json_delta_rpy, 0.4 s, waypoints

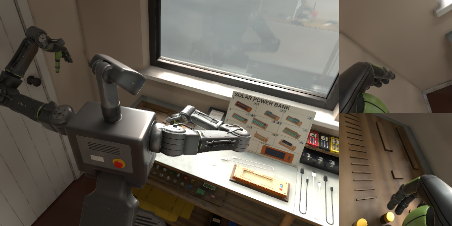R 459 -144 43, 2 2 -100, 79 61 3, 22, tips 15 28 124, 24 65 126, 6 65 125, -10 40 66, -21 39 60. L 402 447 394, 0 0 -100, -100 0 0, 96, tips 15 12 123, 21 -106 124, 4 -106 125, -13 -107 122, -28 -104 102. Base. Camera -596 -346 1006, 77 17 -62, 24 -97 3

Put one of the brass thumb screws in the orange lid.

{"right": {"position": {"x": -0.4, "y": 2.5, "z": -5.7}, "rotation": {"roll": 0.1, "pitch": -0.1, "yaw": 0.0}, "grip": 0.21, "thumb": {"thumb_x": 0.0, "thumb_y": 3.0, "thumb_z": 0.0}, "index": {"index_x": 0.0, "index_y": -3.4, "index_z": 0.0}, "middle": {"middle_x": 0.0, "middle_y": -2.5, "middle_z": 0.0}, "little": {"little_x": 0.2, "little_y": 0.0, "little_z": 0.1}}, "left": {"position": {"x": 0.0, "y": -0.1, "z": 0.4}, "rotation": {"roll": 0.0, "pitch": -0.1, "yaw": 0.0}}}
